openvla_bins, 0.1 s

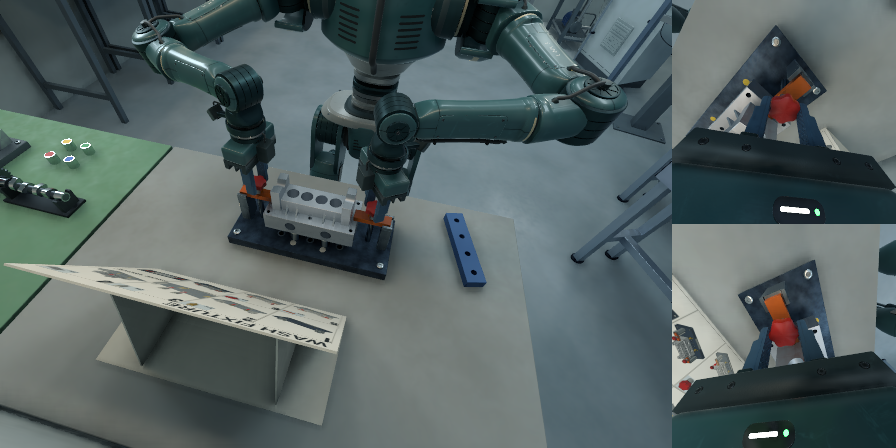R -169 -90 673, -6 63 78, 38 -70 60, 36. L 79 -32 646, -6 62 78, 34 75 -57, 36. Base. Camera 618, 6 -62 -78

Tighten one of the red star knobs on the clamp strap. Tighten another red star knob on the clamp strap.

128 128 128 128 129 128 117 128 128 128 128 128 128 117 128 128 128
